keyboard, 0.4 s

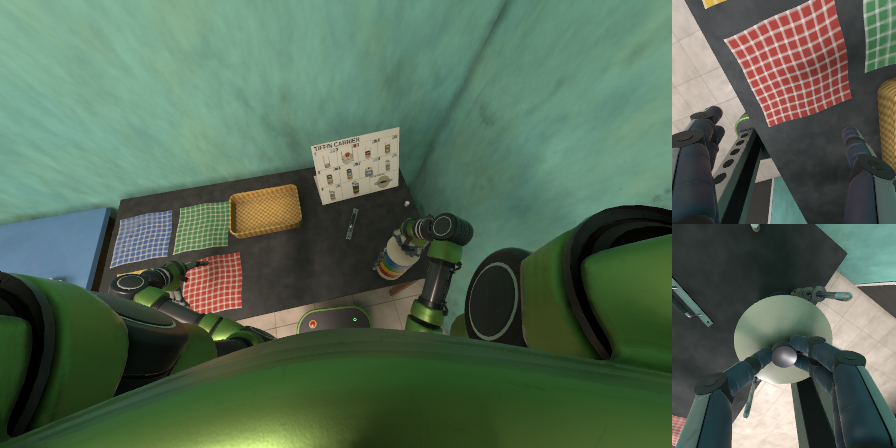R 242 738 267, 3 100 -4, 75 -5 -66, 18, tips 0 -20 145, 12 15 146, -12 16 147. L -496 798 154, 0 100 0, 24 0 97, 126, tips 0 75 145, 12 -74 147, -12 -74 147. Base. Camera 1002, 0 90 43, 100 0 0

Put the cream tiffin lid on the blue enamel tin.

R> d1 f1 x15 thumb 0 -2 1 index 0 -1 -1 middle 0 -1 -1
